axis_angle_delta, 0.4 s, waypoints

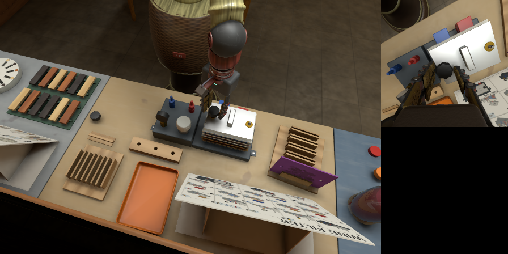R 547 214 163, 0 0 -100, 43 90 0, 46. Base. Camera 983 227 785, -49 -10 -87, -23 97 2

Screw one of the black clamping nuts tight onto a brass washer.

position: 0.0 0.0 0.0; rotation: -0.24 0.28 -0.93 0.1; gripper: 0.7
base: 0.0 0.0 0.0
